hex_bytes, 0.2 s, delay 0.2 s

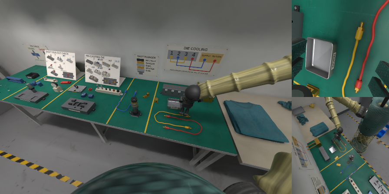R 276 553 494, 13 90 41, -30 43 -85, 112. Base. Camera 673, 0 68 73, 100 0 0

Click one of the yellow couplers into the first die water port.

87387785C7A37FC7B2002800800800
